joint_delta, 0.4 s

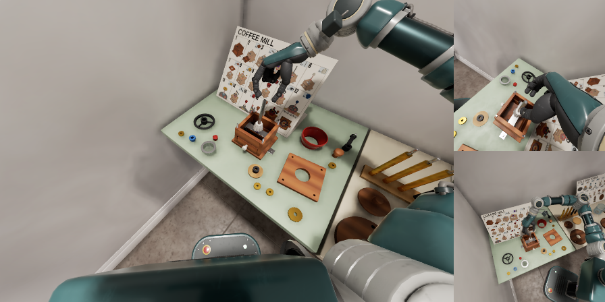R joints 110 60 -98 97 129 -68 -17, 496 -151 227, -27 16 -95, 55 84 -1, 34, tips 15 22 125, 24 71 125, 6 71 125, -10 40 66, -21 39 60. Torso joints 565. Base. Camera 123 -9 513, 54 -3 -84, -7 -100 0

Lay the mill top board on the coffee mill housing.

R532524467552422568589499t500500500i500500500m500501500r500500500l500500500 B500500500
